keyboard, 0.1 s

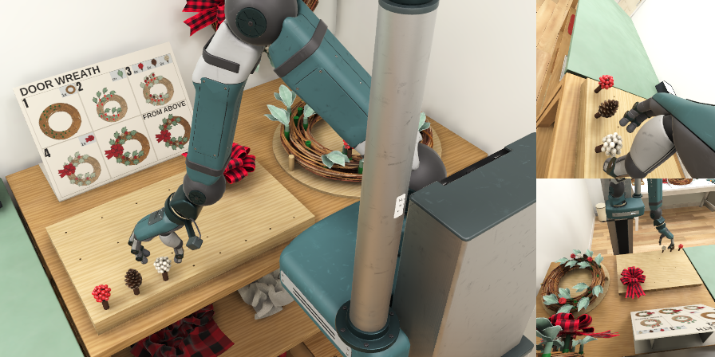R -245 867 804, 1 99 11, -99 0 13, 53, tips 15 13 124, 24 81 125, 6 81 125. Base. Camera 940, -2 64 77, 100 3 0

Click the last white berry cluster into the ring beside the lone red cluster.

> f6 w1 x1
